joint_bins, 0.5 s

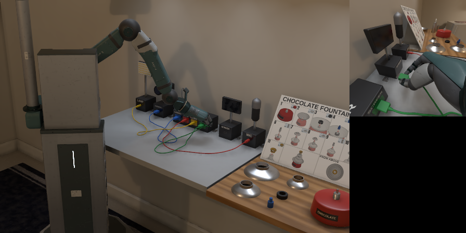R joints 97 43 113 -29 56, 25 -622 78, 44 -49 -75, -74 -67 0, 5, tips 17 33 124, 15 62 125, 7 44 63. Torso joints 602. Base. Camera -2054 -278 946, 93 -8 -37, -8 -100 1

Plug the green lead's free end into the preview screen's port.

135 160 82 143 127 0 128 128 128 128 128 128 128 128 128 128 128 128 128
